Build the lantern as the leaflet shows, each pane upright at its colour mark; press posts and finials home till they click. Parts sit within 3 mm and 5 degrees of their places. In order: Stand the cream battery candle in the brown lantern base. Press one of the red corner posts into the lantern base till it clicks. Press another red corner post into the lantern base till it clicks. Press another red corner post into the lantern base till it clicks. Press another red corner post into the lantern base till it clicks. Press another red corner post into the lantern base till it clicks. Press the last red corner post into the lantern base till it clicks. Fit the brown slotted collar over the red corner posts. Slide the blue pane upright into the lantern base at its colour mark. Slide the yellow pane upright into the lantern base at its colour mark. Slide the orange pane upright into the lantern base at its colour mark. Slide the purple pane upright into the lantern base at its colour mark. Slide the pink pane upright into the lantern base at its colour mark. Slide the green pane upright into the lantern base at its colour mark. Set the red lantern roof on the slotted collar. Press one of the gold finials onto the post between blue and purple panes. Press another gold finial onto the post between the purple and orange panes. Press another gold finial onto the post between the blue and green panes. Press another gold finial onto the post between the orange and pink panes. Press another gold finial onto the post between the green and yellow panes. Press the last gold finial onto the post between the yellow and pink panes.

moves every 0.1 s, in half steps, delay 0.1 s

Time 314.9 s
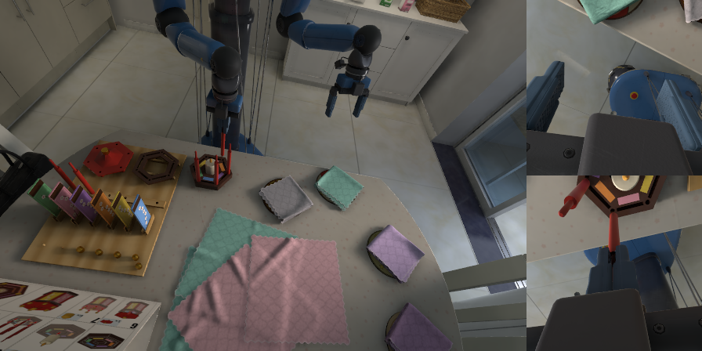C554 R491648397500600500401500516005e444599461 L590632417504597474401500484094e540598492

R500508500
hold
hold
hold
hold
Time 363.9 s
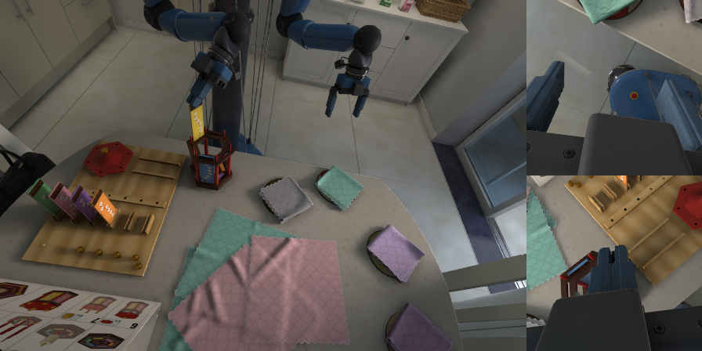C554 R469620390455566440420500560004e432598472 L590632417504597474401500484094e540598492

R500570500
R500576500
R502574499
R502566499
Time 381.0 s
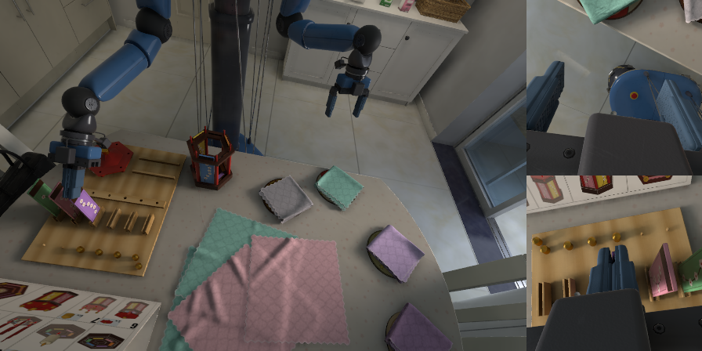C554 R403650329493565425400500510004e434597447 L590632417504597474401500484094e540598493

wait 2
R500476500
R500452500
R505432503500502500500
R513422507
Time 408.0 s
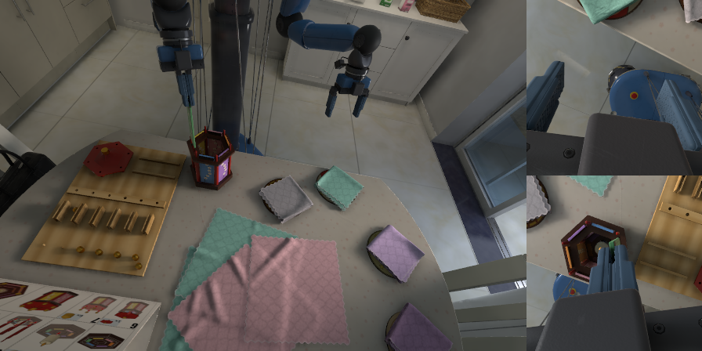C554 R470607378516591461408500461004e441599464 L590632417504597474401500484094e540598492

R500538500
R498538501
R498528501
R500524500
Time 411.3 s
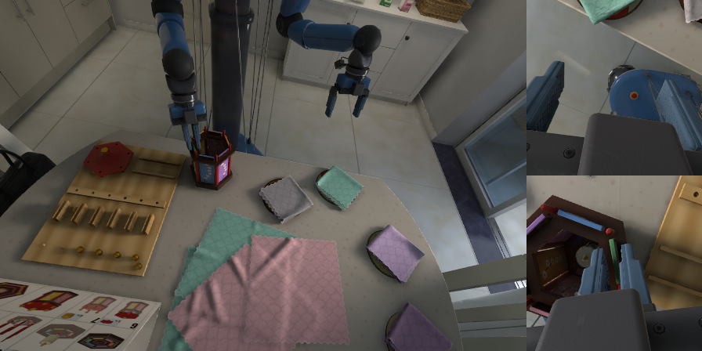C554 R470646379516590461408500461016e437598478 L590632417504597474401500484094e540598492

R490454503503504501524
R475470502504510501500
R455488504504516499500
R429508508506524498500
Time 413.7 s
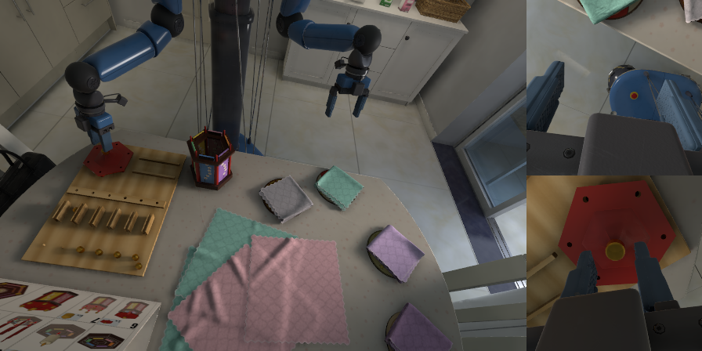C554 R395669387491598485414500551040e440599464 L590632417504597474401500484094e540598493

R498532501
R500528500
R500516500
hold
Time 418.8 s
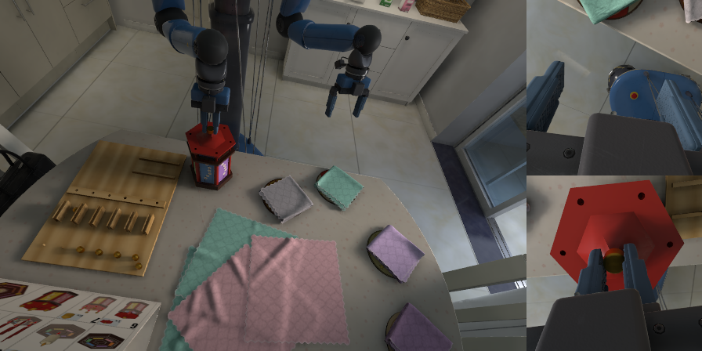C554 R482636384499599483400500503020e444599461 L590632417504597474401500484094e540598492

R498508501
R500508500
R500508500
R500508500
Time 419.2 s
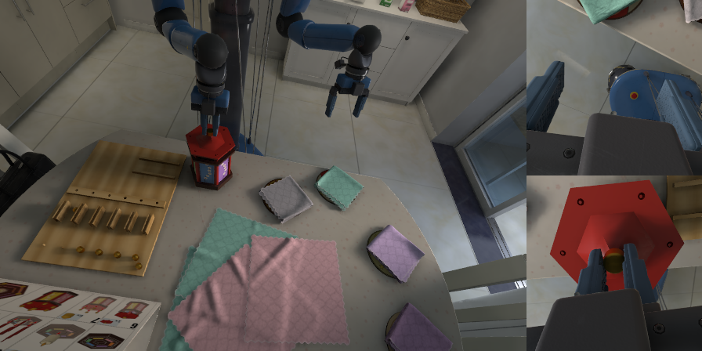C554 R482638384499599483400500503020e443599461 L590632417504597474401500484094e540598492

R500510500
R501510502
R501506502
R500502500
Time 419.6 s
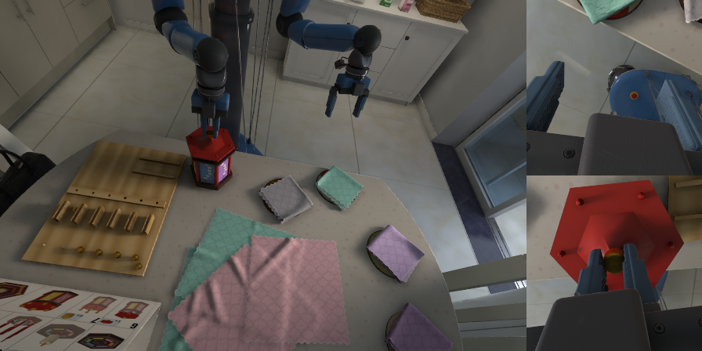C554 R482639384499599483400500503020e443599462 L590632417504597474401500484094e540598492

hold
hold
hold
R500500500
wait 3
R500500500500500500515
hold
hold
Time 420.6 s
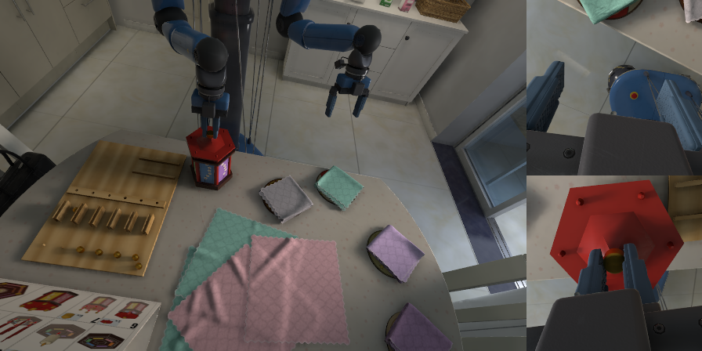C554 R482639384499599483400500503020e443599462 L590632417504597474401500484094e540598492

hold
hold
hold
R500492500
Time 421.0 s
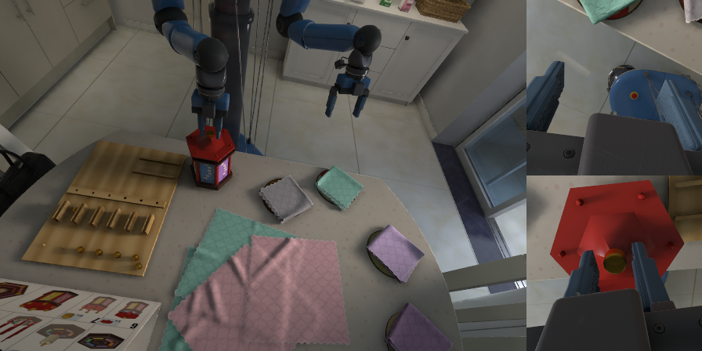C554 R482640384499599483400500503035e443599462 L590632417504597474401500484094e540598492

R500474500
R497462497
R491460486498498501500
R484468469497494499495
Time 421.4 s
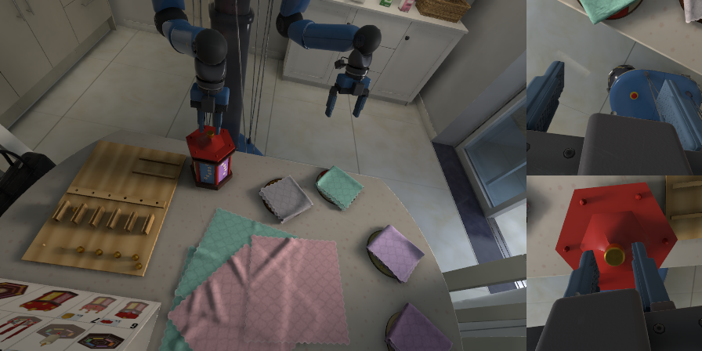C554 R481633383499598482400500502035e444599460 L590632417504597474401500484094e540598492

R470482446495490497500
R460496427493488498500
R454506416491486499500
R451512411489484499500
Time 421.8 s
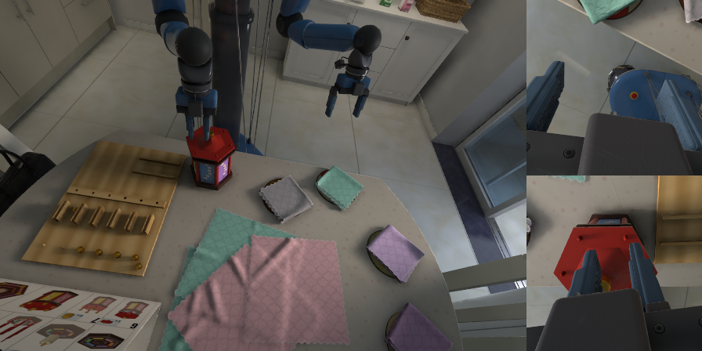C554 R473631368503597478400502493030e446598453 L590632417504597474401500484094e540598493

R448514409489484499500
R451514411491484499500
R451514411491484499500
R450514409489484499500
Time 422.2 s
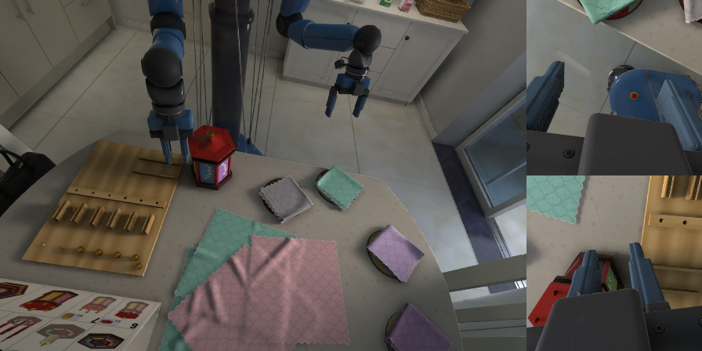C554 R462634348508596472402502481030e445595441 L590632417504597474401500484094e540598493

R450514409489484499500
R451514411489484499500
R453512410489484499500
R453512410491484499500
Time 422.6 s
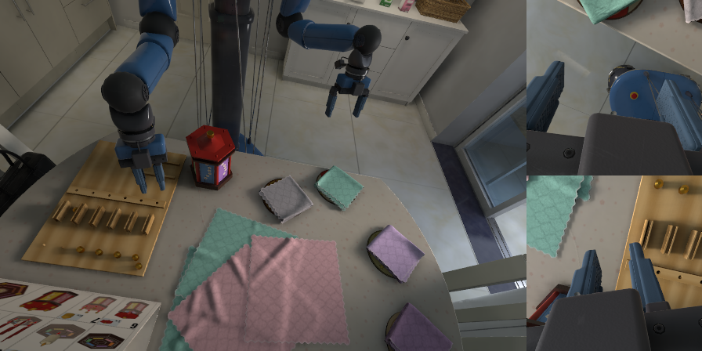C554 R451637327513593466405501468030e442590427 L590632417504597474401500484094e540598493

R451512411491484499500
R456512420491486499500
R467510437491490499500
R479506460494494500500
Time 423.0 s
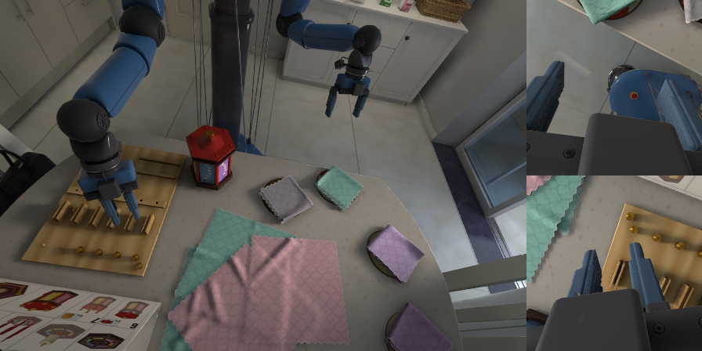C554 R442640310518591463409501459030e437581411 L590632417504597474401500484094e540598493

R493500483
R499498496
hold
R501500502
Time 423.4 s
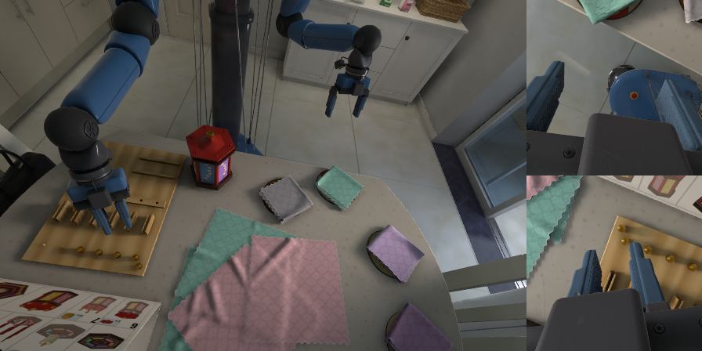C554 R441640307518591462409500458030e437579409 L590632417504597474401500484094e540598493

R501502502 L500502500
R500510500e500510500 L500510500e500510500
R500524500e499524498 L500522500e500524500
R500536500e500536500 L500536500e500536500
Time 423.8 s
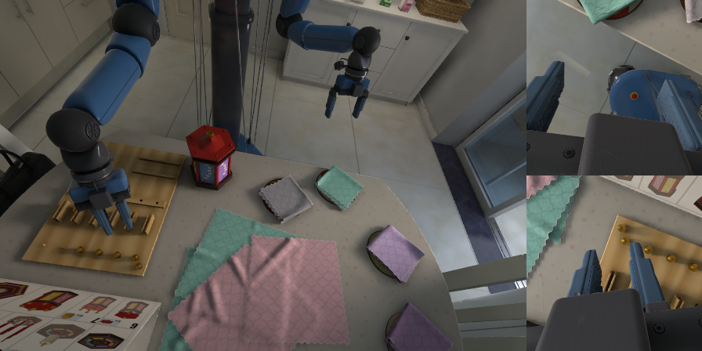C554 R441642308518591462409500458030e437580409 L590634417504597474401500484094e540599493

R500546500e499540498 L500546500e499540503
R500550500e499540498 L500552500e499540503
R500544500e499540498 L500546500e499540503
R500538500e500540500 L498538501e500540500
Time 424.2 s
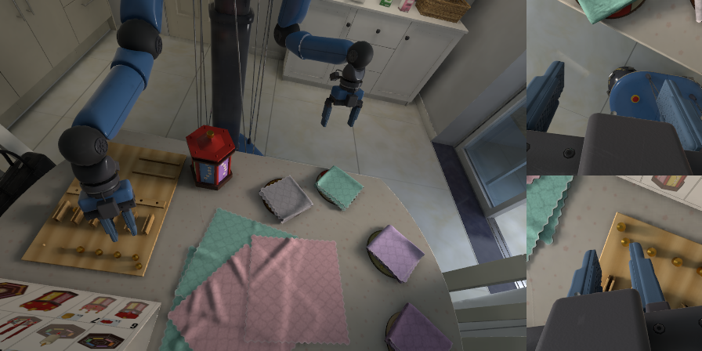C554 R441654307518591462409500458030e437591409 L590646417504597474401500484094e540609493

R501538502e500540500 L498536501e500540500
R501538502e500538500 L501538502e500540500
R500538500e499538498 L501538502e500540500
R500536500e499540498 L500536500e500540500
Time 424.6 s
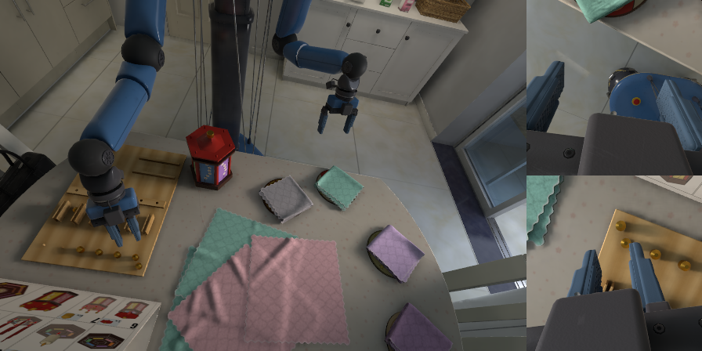C554 R441661308518591462409500458030e437597409 L590653417504597474401500484094e540616493

R500536500e500540500 L500536500e500540500
R500540500e500540500 L500538500e500540500
R500540500e499540498 L500540500e500540500
R500534500e500540500 L500536500e502540499
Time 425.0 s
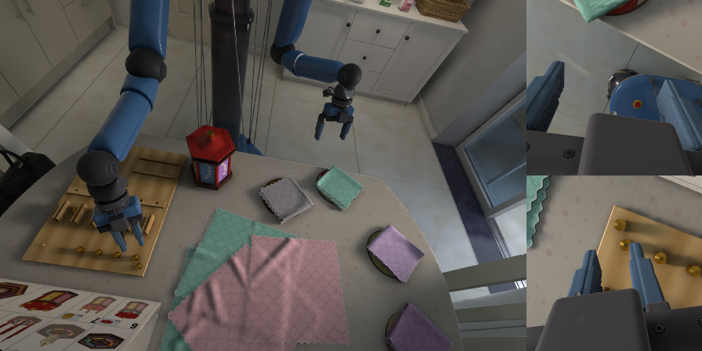C554 R441670308518591462409500458030e437606409 L590662417504597474401500484094e540625493

R500522500e501538502 L500524500e503538497
R501510502e500522500 L500510500e501522497
hold
hold
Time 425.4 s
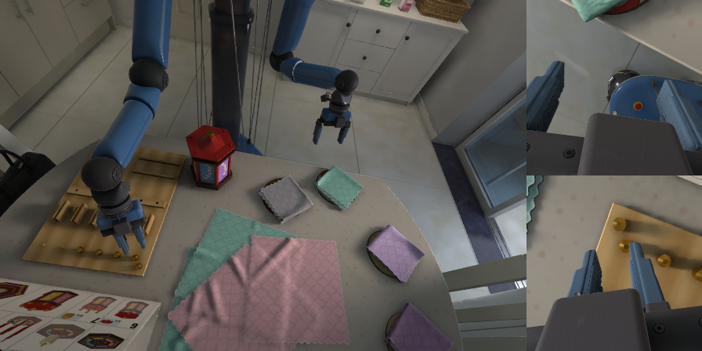C554 R441674307518591462409500458030e437614409 L590666417504597474401500484094e540632492

hold
hold
R492514496
R487528492
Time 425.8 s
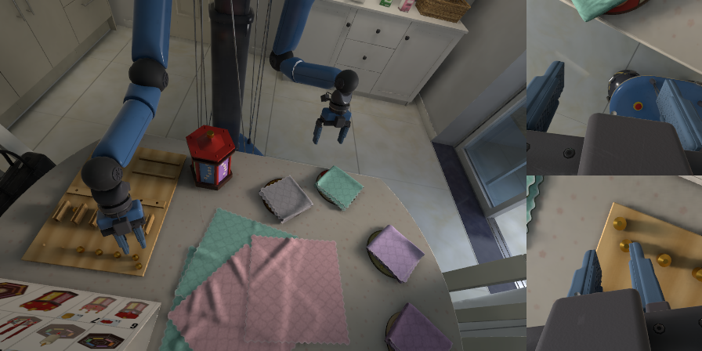C554 R440676307518591462409500458030e436613409 L590666417504597474401500484094e540632492

R489536487
R495540483500502500500
R500536485
R505528488
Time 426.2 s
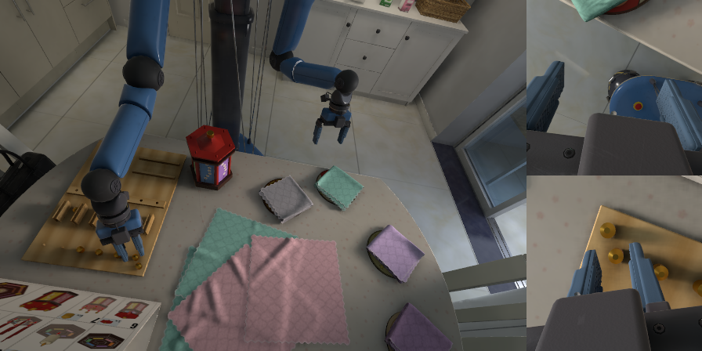C554 R439684304518591462409500458030e435608403 L590666417504597474401500484094e540632492

R504516492
hold
hold
R501498502500500500470
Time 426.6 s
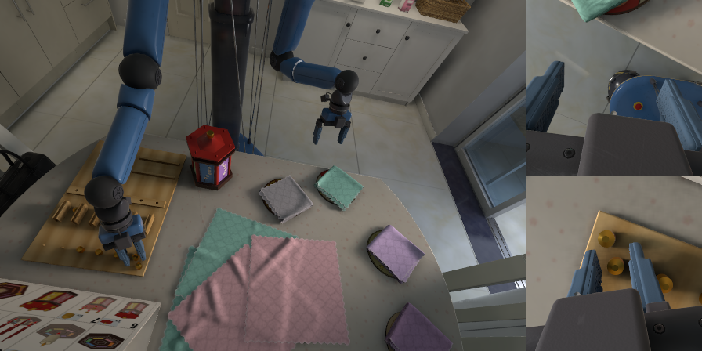C554 R439686303517591462409500458030e435605400 L590667417504597474401500484094e540632492

hold
R500500500
hold
hold
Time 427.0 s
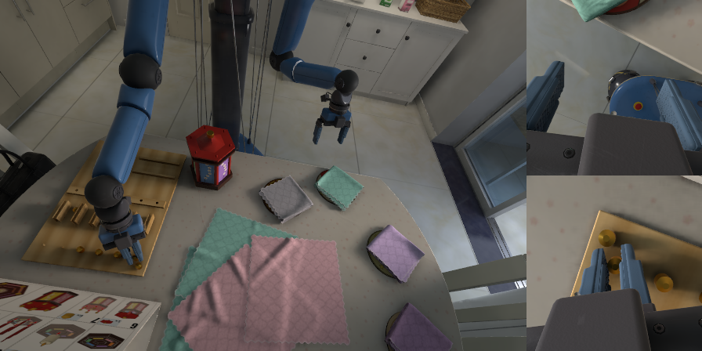C554 R440686303517591462409500458015e436605400 L590667417504597474401500484094e540632492

hold
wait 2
R501486504
R504472507
R518460524
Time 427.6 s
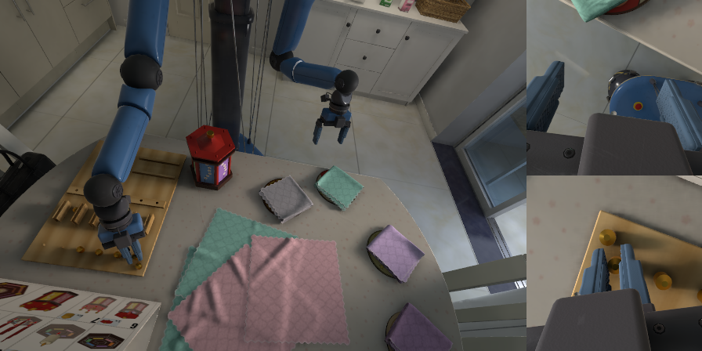C554 R440684304517591462409500458015e436606402 L590667417504597474401500484094e540632492

R533452544
R544452559500498500500
R553450567
R556452570
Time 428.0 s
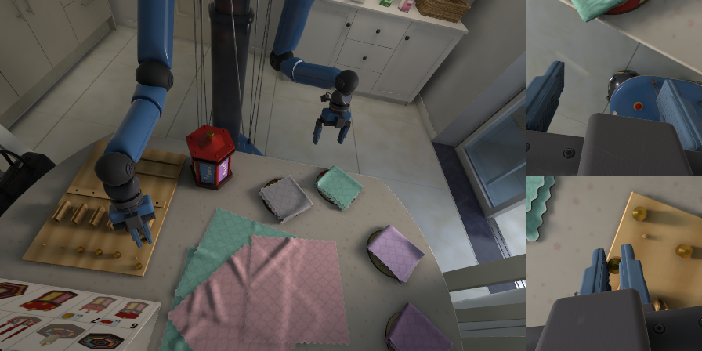C554 R449672316517591462409500458015e440620418 L590667417504597474401500484094e540632492

R556452572
R554452571
R554452571501498497500
R556452570
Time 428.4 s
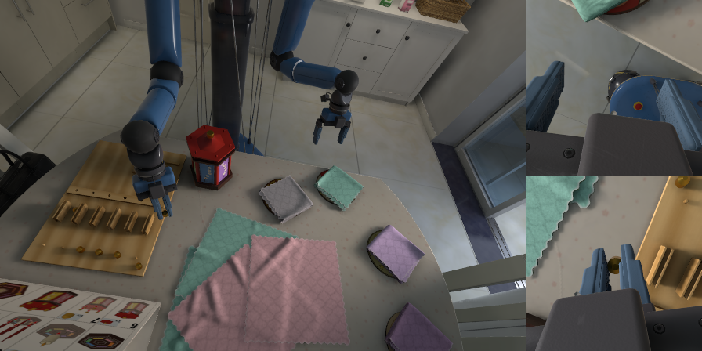C554 R461661332518591462409500457015e444626432 L590667417504597474401500484094e540632492

R556452570500498500500
R556452570
R556452570502498499500
R556452570502498499500
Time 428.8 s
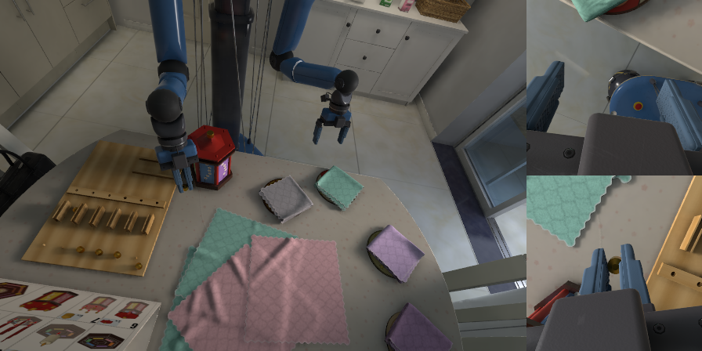C554 R471652346518590461410500457015e446629440 L590667417504597474401500484094e540632492

R556452570
R553454569
R552458565500498500500
R542474554
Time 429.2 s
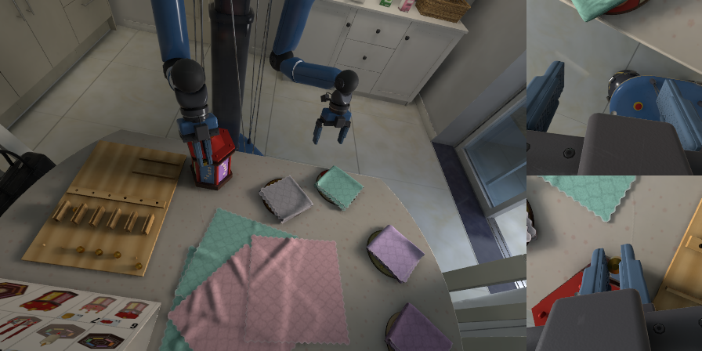C554 R484640363519590462410500456015e448631448 L590667417504597474401500484094e540632492

R531488538
R517506522
R507518508
R503514501
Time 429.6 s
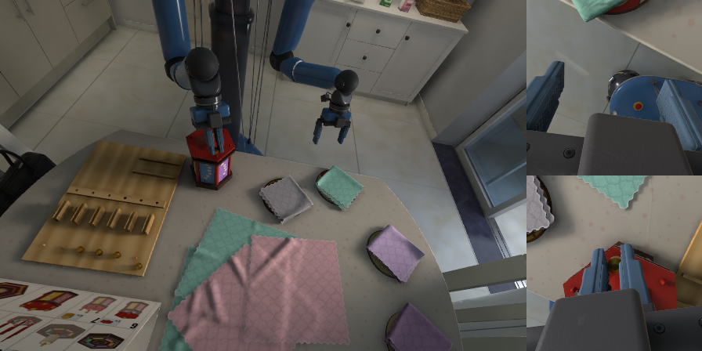C554 R488641369519591462410500456015e448631451 L590667417504597474401500484094e540632492

hold
R500500500
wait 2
R500504500
R502508499
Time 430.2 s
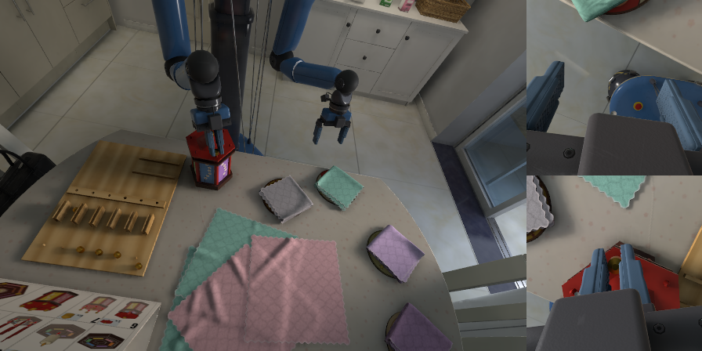C554 R488641369519591462410500456015e448631452 L590667417504597474401500484094e540632492

R502512499
R500514500
R500518500
R500520500
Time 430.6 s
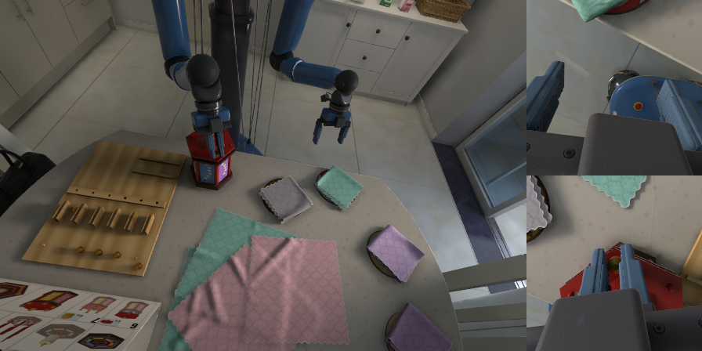C554 R489644369519591462410500456015e447632453 L590667417504597474401500484094e540632492

R500524500
R500532500
R500532500
hold
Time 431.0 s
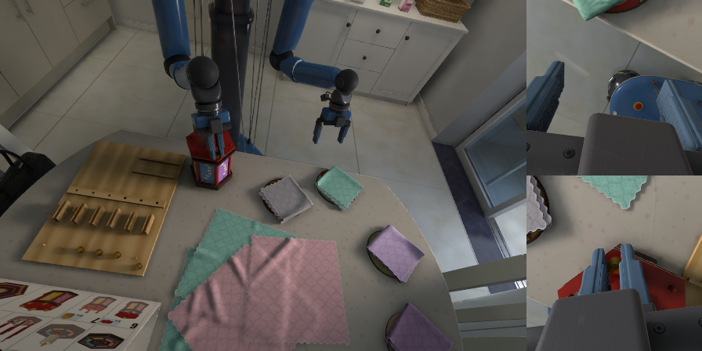C554 R489645369520589460410500456015e446632454 L590666417504596474401500484094e540632493

hold
hold
R500512500
R500500500507498502512
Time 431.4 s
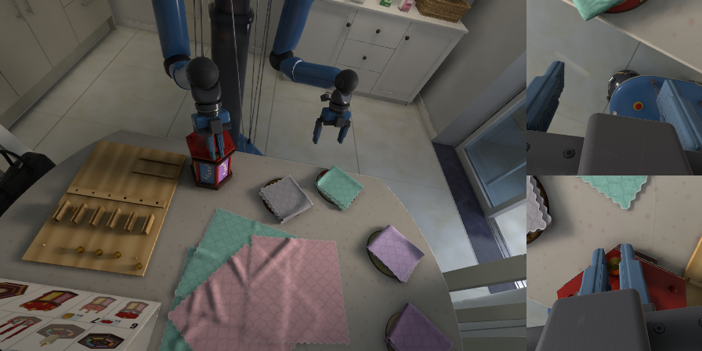C554 R489646369519590460410500456015e447632454 L590667417504597474401500484094e540632493

R500496500
hold
R500496500
hold
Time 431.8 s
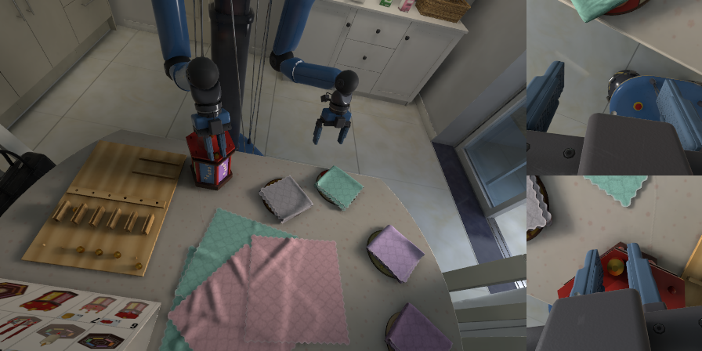C554 R489645369519591463411500455027e447632453 L590667417504597474401500484094e540632492

hold
R500496500
R500478500 L500500500
R497462497
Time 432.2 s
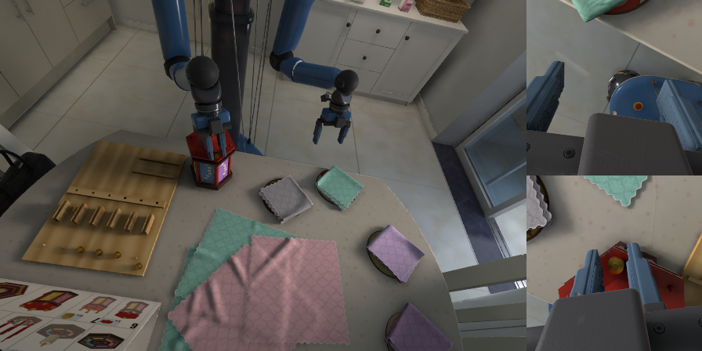C554 R489643369519591463411500455027e448631452 L590666417504597474401500484094e540632492

R493462490497502499500
R485474478497504499503
R470498457497506499500
R455520439496508499500
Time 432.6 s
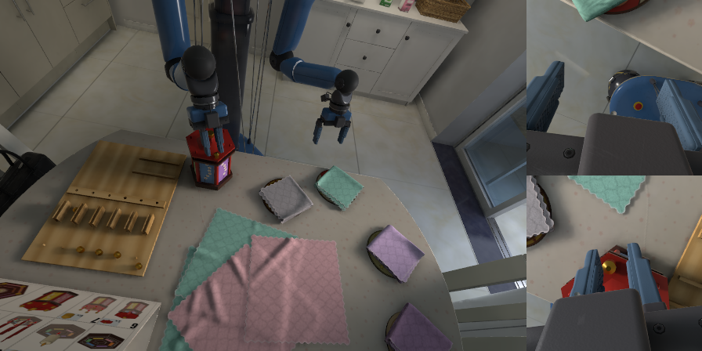C554 R485638363519590461409500458027e449630447 L590666417504597474401500484094e540632492

R448538428494510500500
R444548423493510498500
R444550421493510498500
R444550421493510498500
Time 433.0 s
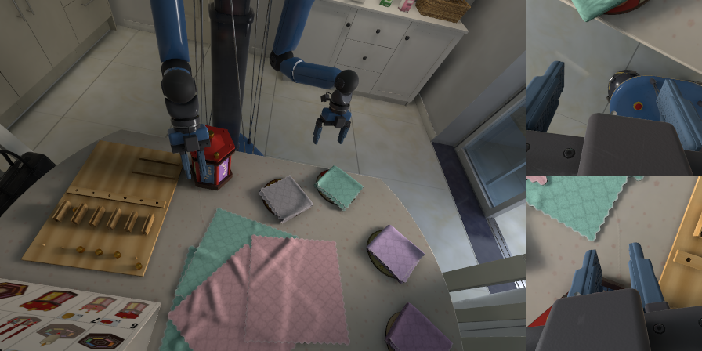C554 R475646348517588456407500463030e447630444 L590666417504597474401500484094e540632492

R444550421493510498500
R441550420494512500500
R441550420494512500500
R441550420493510498500
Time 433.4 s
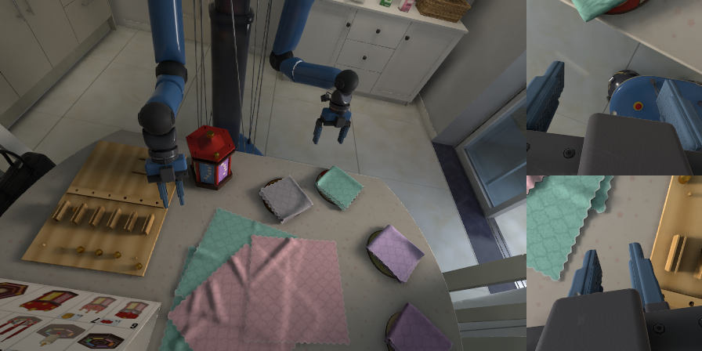C554 R460659328514586451404500472030e444627434 L590666417504597474401500484094e540632493

R442550422493510498500
R444550421493510498500
R444550423493510498500
R448550428494510500500
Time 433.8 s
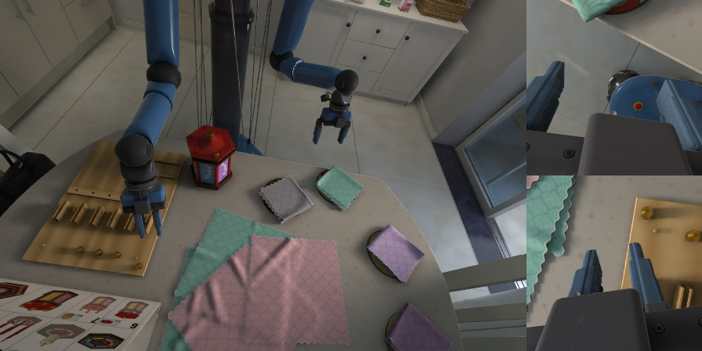C554 R448670311512583446402501479030e441622422 L590666417504597474401500484094e540632493

R462544447494508500500
R477536467
R489520485498502501500
R497506497
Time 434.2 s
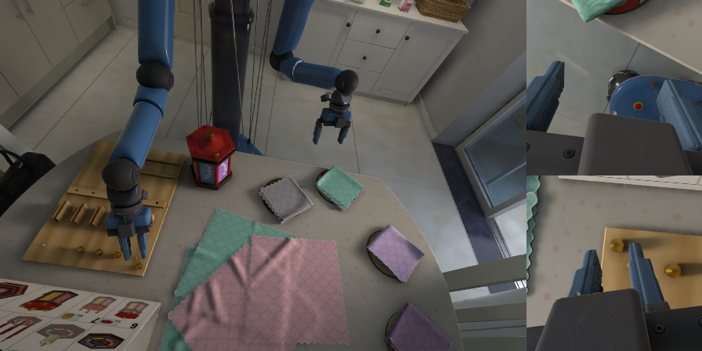C554 R442678302510582444401500483030e439617414 L590666417504597474401500484094e540632492

hold
hold
R503514491
R504528480
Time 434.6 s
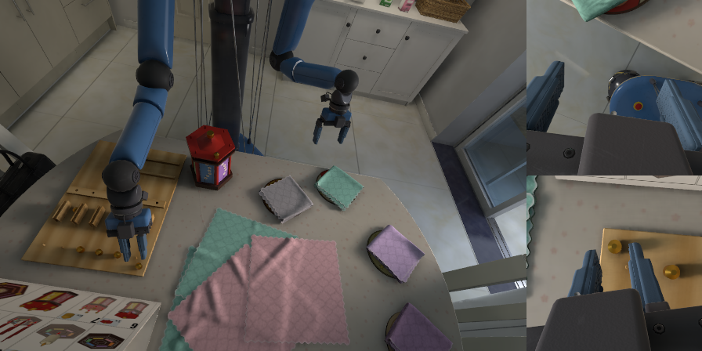C554 R442679302510582443401500483030e439617414 L590666417504597474401500484094e540632493

R505532477
R504528480
R503516489500502500500
hold
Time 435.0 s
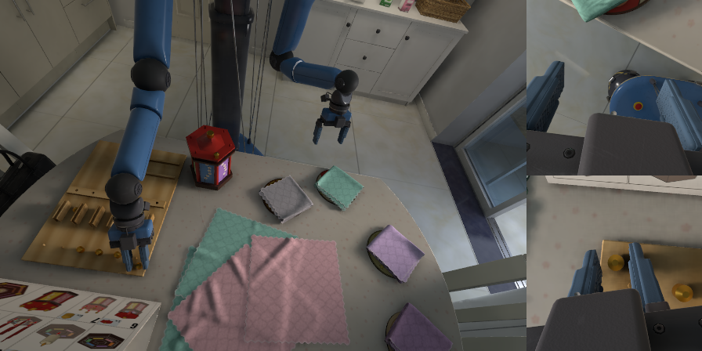C554 R443686297509582444401500484030e439611406 L590667417504597474401500484094e540632492

R501500502500500500500
R498498501500500500470
hold
hold
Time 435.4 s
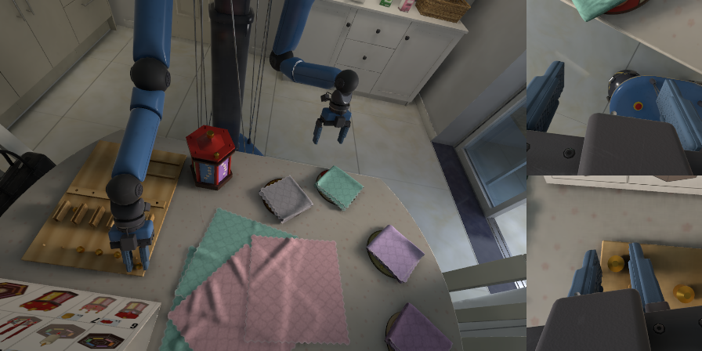C554 R443686297509582444401500484022e439611406 L590666417504597474401500484094e540632493

hold
hold
hold
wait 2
R503486503
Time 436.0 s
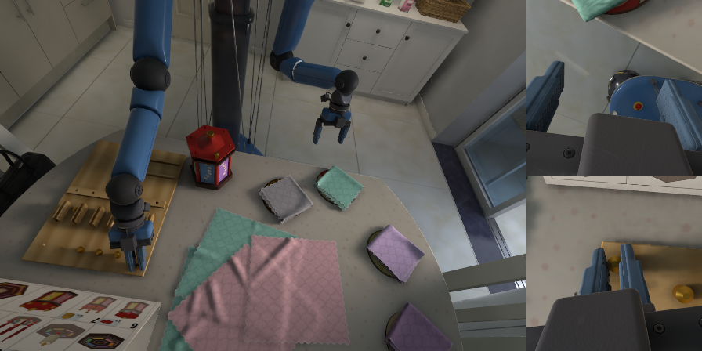C554 R443686297509582444401500484015e439611406 L590666417504597474401500484094e540632492

R507470508500498500500
R519460526500496500500
R532452547500492500500
R541450565500490500500
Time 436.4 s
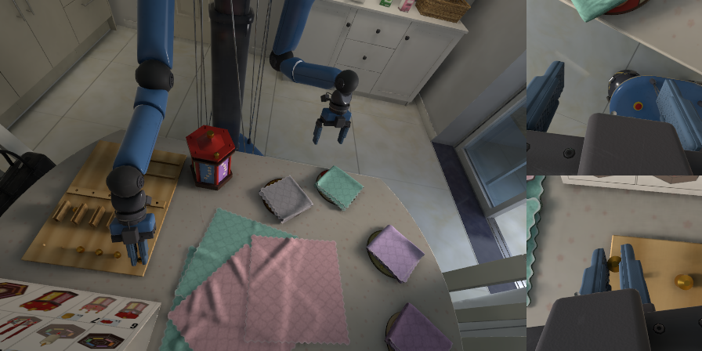C554 R446679301511582444402500482015e440615411 L590667417504597475401500484094e540632492

R548450573500490500500
R551452574500488500500
R551452574500488500500
R553452575500488500500
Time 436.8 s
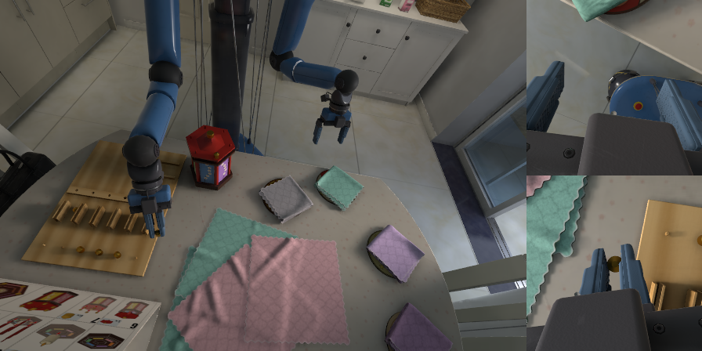C554 R457666319515582445404500473015e443626431 L590666417504597474401500484094e540632492

R553452575502488499500
R551452576502488499500
R551452576499488498500
R551452576499488498500
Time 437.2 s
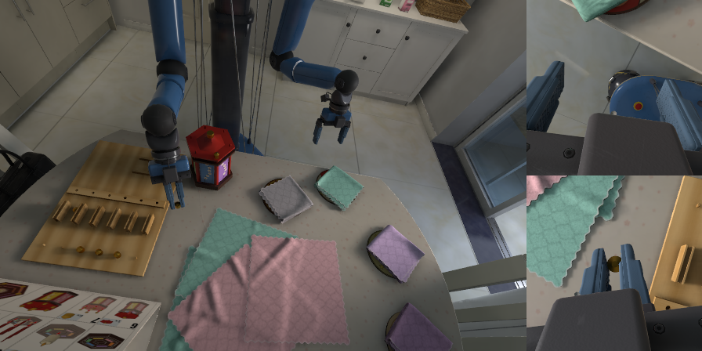C554 R467656334520582446406500466015e444629441 L590666417504597474401500484094e540632492

R551452576502488499500
R553452575502488499500
R553452574500488500500
R551452574500488500500
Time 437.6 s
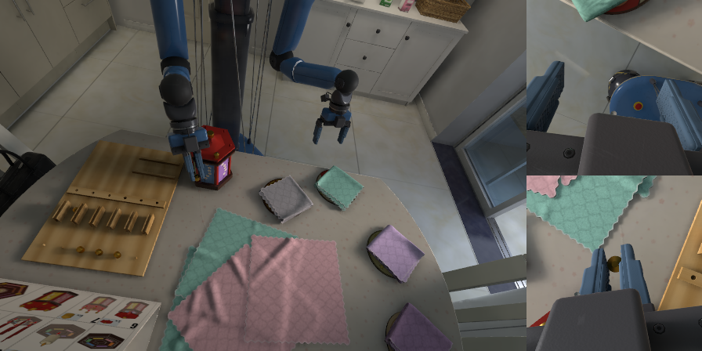C554 R480644353525582448410500457015e445632452 L590666417504597474401500484094e540632492

R553452575502488499500
R553452575502488499500
R551456576500488500500
R547472569500488500500
